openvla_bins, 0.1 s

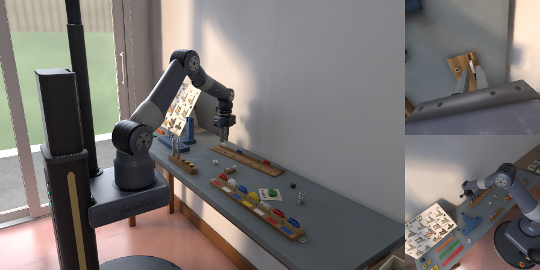R 108 20 1550, -1 95 32, 77 -20 61, 18. Base. Camera 570, 2 -95 -32

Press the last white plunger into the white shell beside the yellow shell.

128 131 129 128 128 128 42 128 128 128
